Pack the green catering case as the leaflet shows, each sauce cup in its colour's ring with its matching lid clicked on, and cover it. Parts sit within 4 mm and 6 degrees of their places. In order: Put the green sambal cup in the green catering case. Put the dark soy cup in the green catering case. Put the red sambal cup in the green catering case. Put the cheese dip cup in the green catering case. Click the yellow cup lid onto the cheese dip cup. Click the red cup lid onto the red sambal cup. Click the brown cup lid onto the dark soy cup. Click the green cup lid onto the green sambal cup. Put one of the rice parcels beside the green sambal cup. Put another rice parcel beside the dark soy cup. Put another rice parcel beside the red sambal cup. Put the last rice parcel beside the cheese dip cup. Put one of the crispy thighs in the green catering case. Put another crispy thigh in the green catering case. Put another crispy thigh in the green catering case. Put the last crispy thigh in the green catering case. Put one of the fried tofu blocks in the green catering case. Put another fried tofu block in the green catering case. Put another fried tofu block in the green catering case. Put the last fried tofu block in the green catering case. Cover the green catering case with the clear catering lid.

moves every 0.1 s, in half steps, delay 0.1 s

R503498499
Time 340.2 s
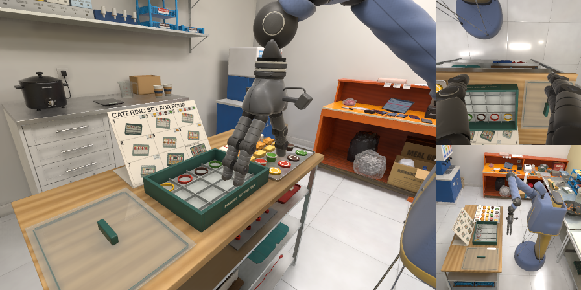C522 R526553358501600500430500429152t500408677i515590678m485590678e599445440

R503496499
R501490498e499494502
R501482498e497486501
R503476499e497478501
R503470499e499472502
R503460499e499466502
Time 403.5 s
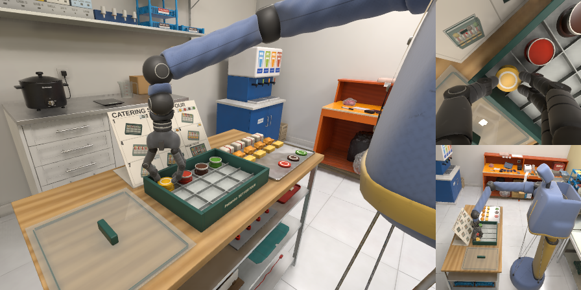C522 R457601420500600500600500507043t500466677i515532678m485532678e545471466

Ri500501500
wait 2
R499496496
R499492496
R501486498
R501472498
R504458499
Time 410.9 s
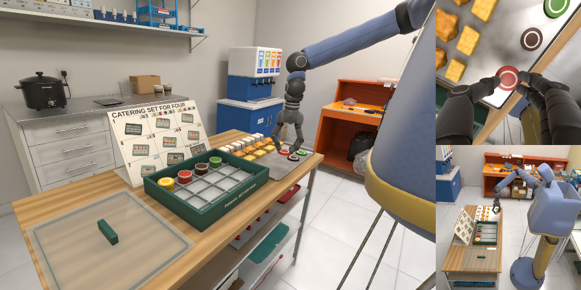C522 R575590478499600500598501479033t500473677i515528679m485528679e669457485

R402490459
R402496457e396502524
R403496455500498500500e395502520
R403496455e393502515
R402496457
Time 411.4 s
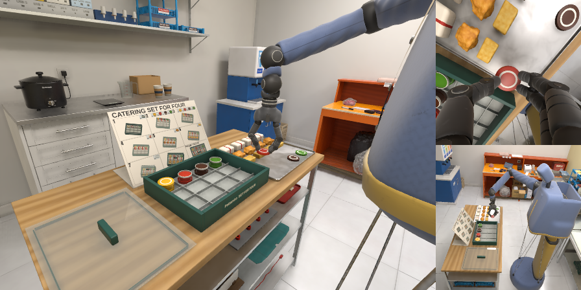C522 R547589467500600500598500480033t500473677i515528679m485528679e639458492

R402496459
R404498458
R402496457e401510497
R402496457e400506492
R402496457e399506488
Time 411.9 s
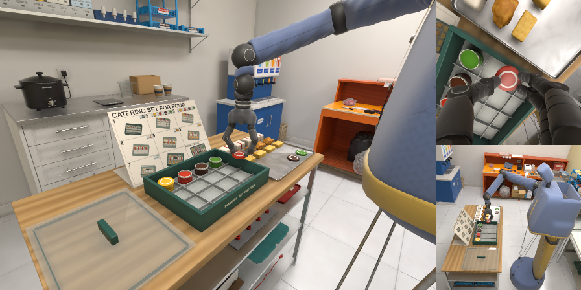C522 R523589457501600500598499480033t500473677i515528679m485528679e615459492

R402496457499498502500e400506484
R404498458
R402494457
R402494459
R404498458
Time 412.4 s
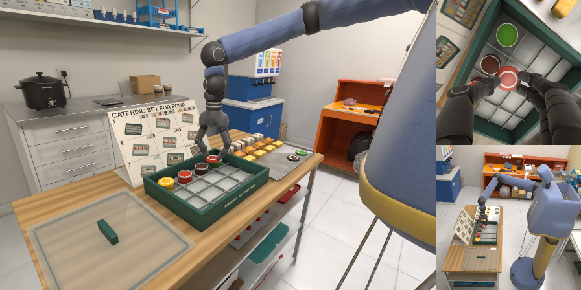C522 R495588446500600499598500481033t500473677i515528679m485528679e586461487

R412502460
R425504466502498501500
R449514476e451508476
R471520485
R489514495
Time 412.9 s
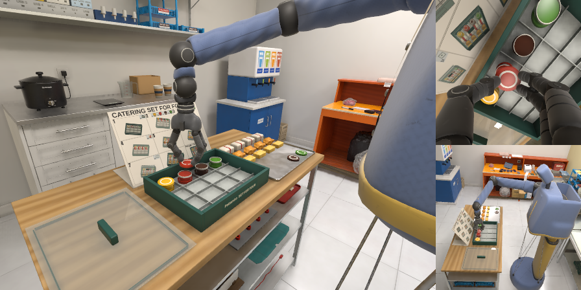C522 R472591436501600500598499481033t500473677i515528679m485528679e563464477

hold
hold
hold
hold
R501510498
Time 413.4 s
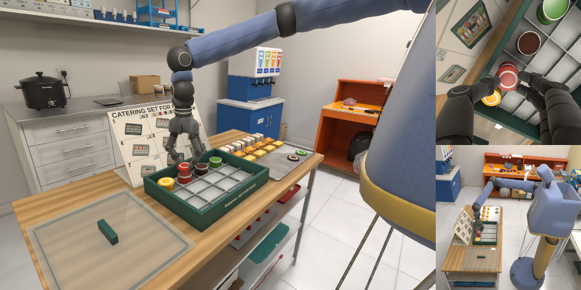C522 R472593436500600500598500482033t500473677i515528679m485528679e563465477

R501522498
R501526498
R501524498
R501518498
R501512498
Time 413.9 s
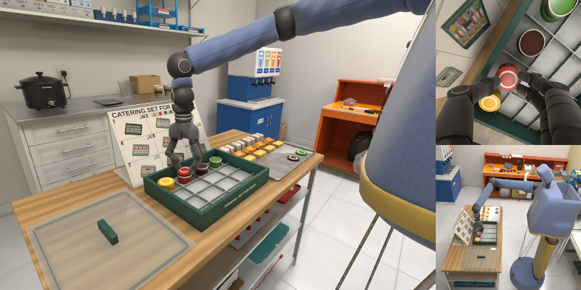C522 R472598436500600500598500482033t500473677i515528679m485528679e562468477

R501510498
R501512498
R501512498
R501518498
R501524498
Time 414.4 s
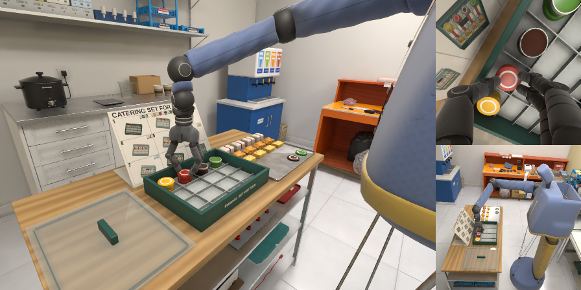C522 R472601436500600500598500482033t500473677i515528679m485528679e562470476

R501526498
hold
hold
R503514497
R503504497
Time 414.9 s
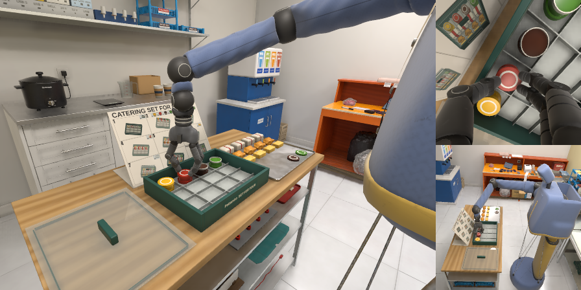C522 R471601436500600500598500481032t500474676i515529678m485528678e562470476

R503494497
R503484497
R501482496
R501486496
hold
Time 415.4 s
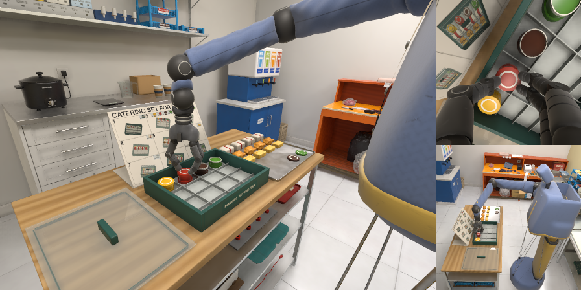C522 R471599437500600500598500482032t500473677i515529678m485528678e562469477

hold
hold
R501504498
R501508498
R501506496
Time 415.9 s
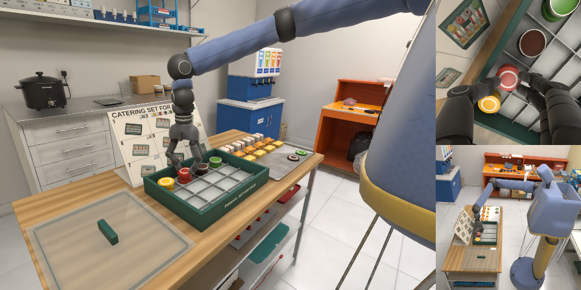C522 R472600437500600500598500482032t500473677i515529678m485528678e562470477

R499502496i500482495m500482495
Rt500514495i500487496m500488496
Rt500502498i500496498m500497498
Rt500494500i500503500m500504500
Rt500493500i500505500m500505500
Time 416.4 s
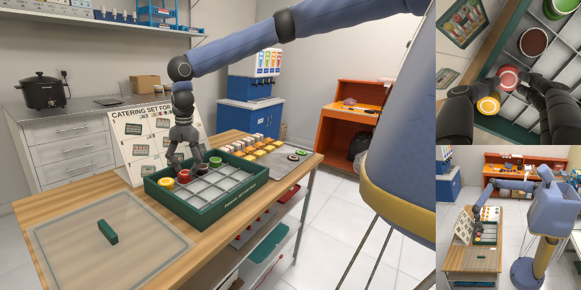C522 R472600436500600500598500482033t500473677i515528678m485528678e562470476

Rt500493500m500507500
Rt500496500i500503500m500503500
Rt500499500i500501500m500501500
hold
R501496498
R501494498
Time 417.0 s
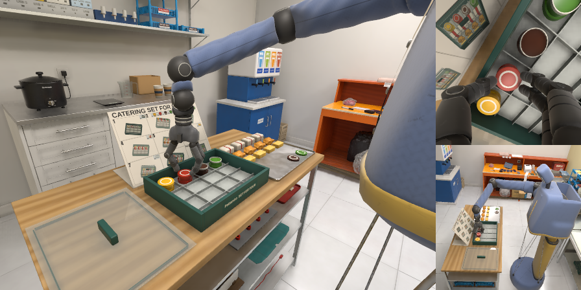C522 R472600436500600500598500482045t500466676i515533678m485533678e562470476

R501492498
R501486496
R501472496500502500500
R504458499500504500500
R528452511500510500500t500504499i500496499m500496499
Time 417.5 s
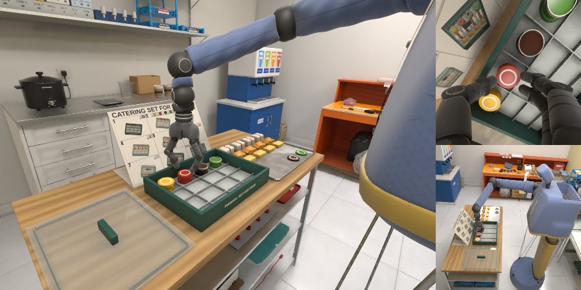C522 R472595437500600500598500480045t500466676i515533678m485533678e564467478

R556456523500516500500t500502500i500498500m500498500e558470528
R579474535500520500500t500506499i500495499m500495499e576484532
R590490542500522500500t500499500i500501500m500501500e592496535
R595500544500522500500i500501500m500501500
R596502542499522497500t500498501
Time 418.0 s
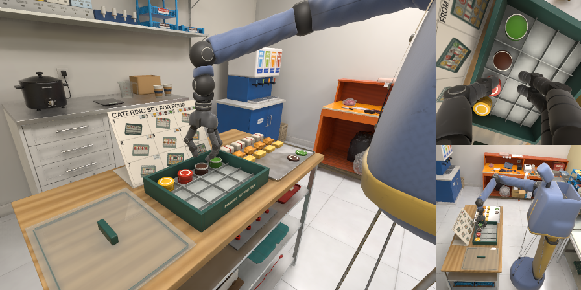C522 R491589446499600500593501464038t500469676i515530677m485530677e581462485

R591498543499522497500
R593502543501522498500
R595500544500522500500
R596500542500524500500e605498512
R596502542501522498500e598492507
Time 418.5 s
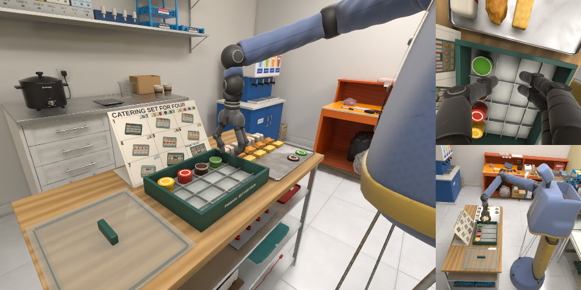C522 R517590459499600500583501444040t500468677i515531678m485531678e610463491

R593502543501522498500
R593500543500522500500
R595500544500522500500
R595502544501524498500
R595500544501524498500e598494486
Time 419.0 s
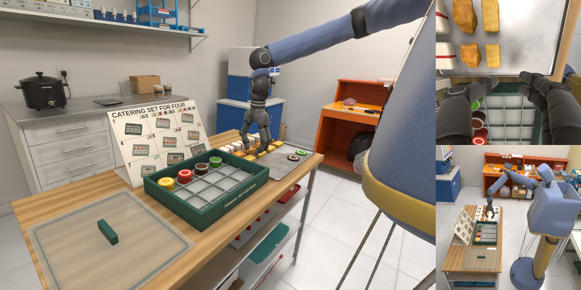C522 R547591473500600500567500426040t500468677i515531678m485531678e645462491

R593500543500522500500e598492482
R593500543500522500500e599494478
R596500542500522500500
R593500543501522498500
R595500544501524498500
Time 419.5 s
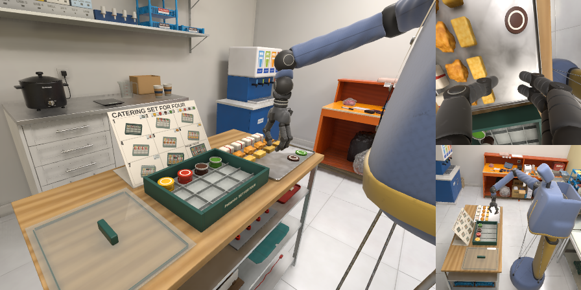C522 R573592486500600500550500413040t500468677i515531678m485531678e672461484

R591500543500522500500
R586500539500520500500
R577500534501518498500
R559498527501514498500e539492481
R540498519500510500500
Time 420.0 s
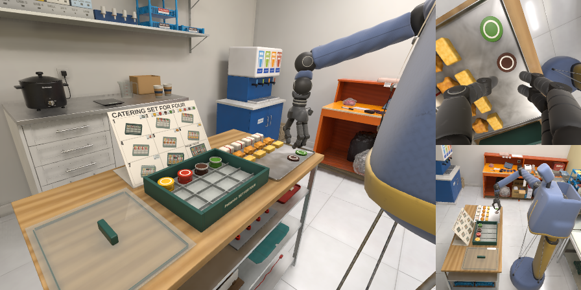C522 R595593497500600499533500406040t500468677i515531678m485531678e691460476

R520498508502506501500
hold
R499496496
hold
hold
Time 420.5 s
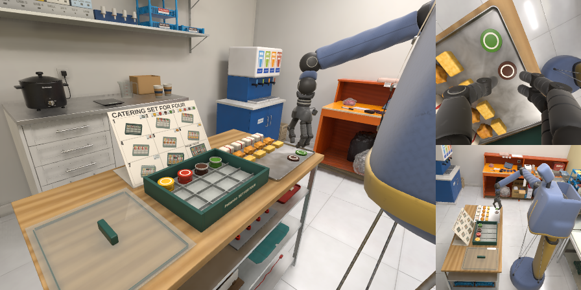C522 R598593499500600500530500405040t500468677i515531678m485531678e693459475

R501510498
R499528497
R499542497
R498548499
R501546498500500500500
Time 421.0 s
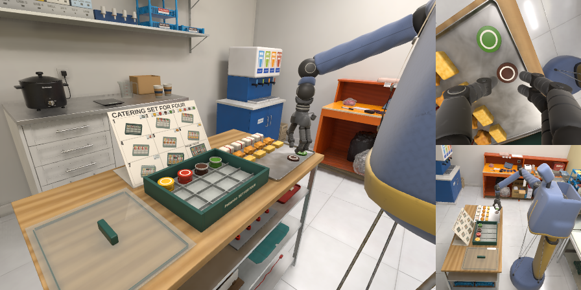C522 R598602499500600500530500405040t500468677i515531678m485531678e690462476

R501540498
R501528498
R499516497
R499506496
hold
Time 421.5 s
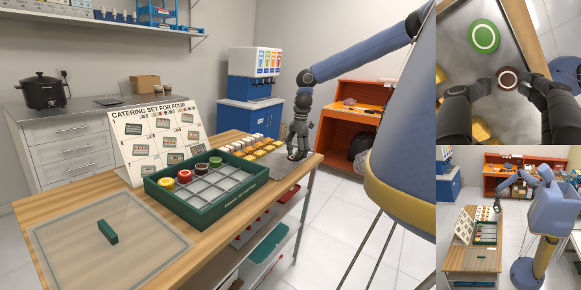C522 R598610499500600500530500405040t500468677i515531678m485531678e687465477

hold
Rt500504500i500497501m500497501
Rt500505500i500496501m500496501
Rt500505500i500496500m500496500
Rt500506500i500494500m500494500
Ri500494499m500498499
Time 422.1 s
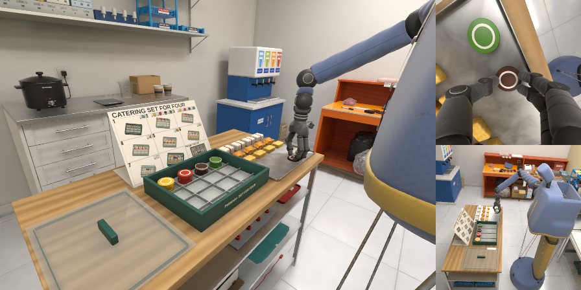C522 R598609499500600500530500405036t500471677i515529679m485529679e687465477

Rt500506499i500499499
Rt500502499i500497499m500497499
Rt500509497i500492498m500492498
Rt500516494i500486496m500486496
Rt500521492i500482494m500482494
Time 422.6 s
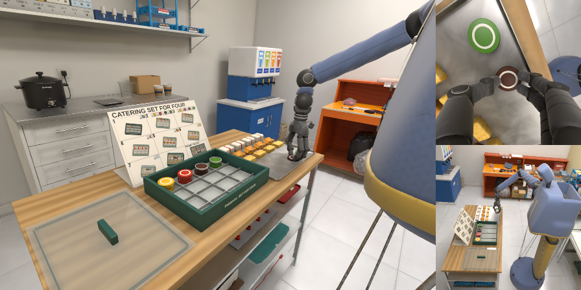C522 R598609499500600500530500405033t500473677i515528679m485529678e687465477

Rm500482495
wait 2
R501496496
R501494496
R499490497
R499482497
R501468496
R499454496
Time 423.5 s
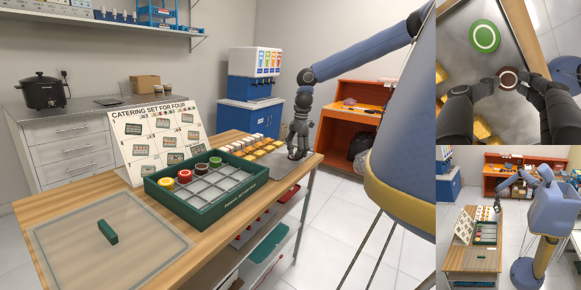C522 R598608499500600500530500405033t500473677i515528679m485528679e688464477

R492434493e509480497
R480420490e502474501
R450432478
R421454465
R405476460
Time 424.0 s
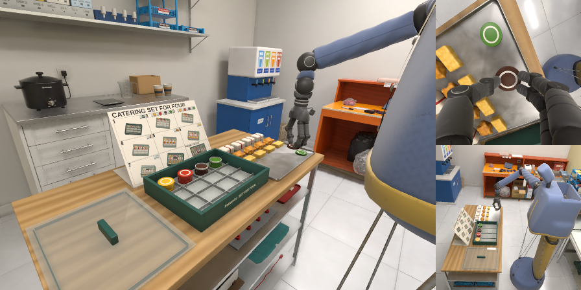C522 R590590495499600500530500405033t500473677i515528679m485528679e685459479

R402490459
R400496457500498500500
R402496457500498500500e405504531
R402496457e401504528
R402496457e405508523
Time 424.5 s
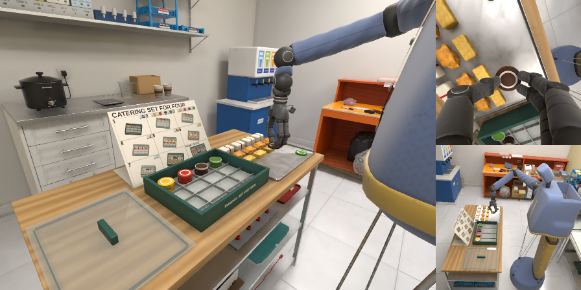C522 R563588484500600500531500405033t500473677i515528679m485528679e659460488

R402498457e404510519
R400496457e401506515
R401496455500498500500
R402496457
R404496458
